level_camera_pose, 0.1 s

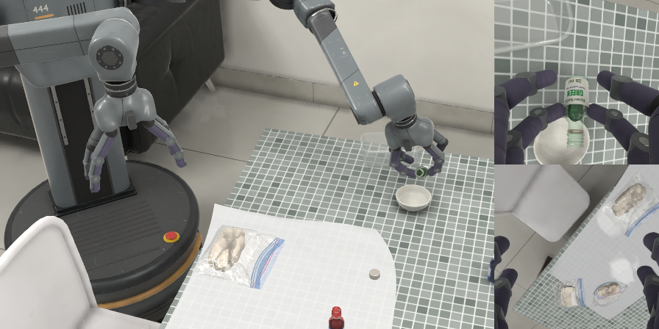R -281 966 1280, 0 100 0, 93 0 37, 151, tips 22 -87 176, 22 87 176, -22 87 176, -22 -87 176. L 355 1258 1614, 32 92 21, 93 -26 -28, 45, tips 22 32 176, 22 -32 176, -22 -22 174, -22 22 174. Camera 1325, -4 61 79, 100 6 0
R430741570500600500593500537151t500500500i500500500m500500500r500500500 L589814654532592521593474472045t500500500i500500500m500500500r500500500

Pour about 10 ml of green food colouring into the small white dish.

R430742570 L588815653535589529592473471045m500516494r500485494
